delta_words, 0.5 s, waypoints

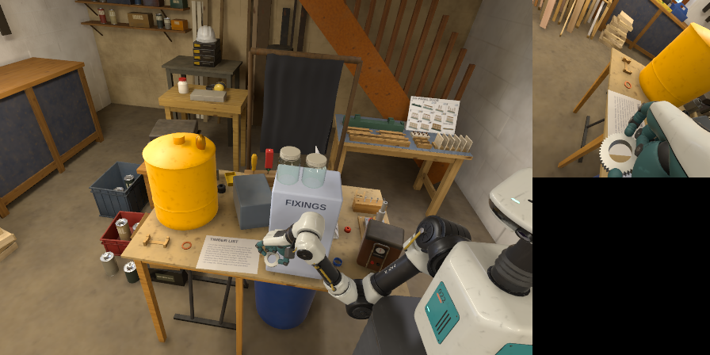R 63 794 653, 0 100 0, -88 0 48, 28, tips 17 18 107, 16 77 108, 7 45 62, -10 43 56, -22 42 51. Base. Camera 1038, 3 57 82, 100 -5 0

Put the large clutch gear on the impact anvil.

R right 1 up 1 tipaway 0 close 15t499508498i501491497m500500500r500500500l500500500 B364498527
